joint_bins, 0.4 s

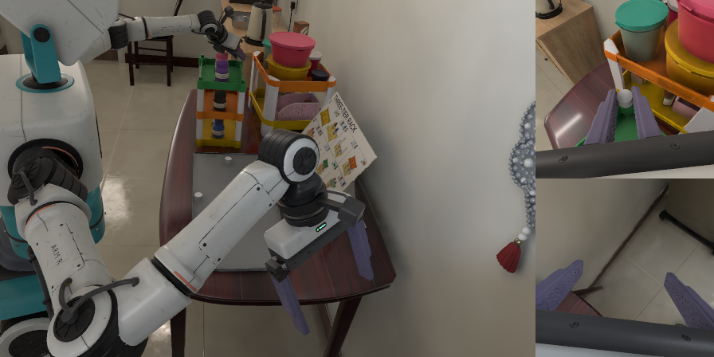R joints 121 85 -91 102 -102 105 -89, 425 -547 1110, 33 -26 -91, -93 -22 -28, 128. L joints 97 51 -94 52 -120 52 44, 728 594 1059, 67 42 -61, 54 -84 1, 23. Torso joints 346. Base. Camera 93 -864 1626, 41 71 -58, 90 -42 12

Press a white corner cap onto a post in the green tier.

128 130 128 129 128 128 127 255 134 130 130 131 127 133 126 23 128 128 128 128
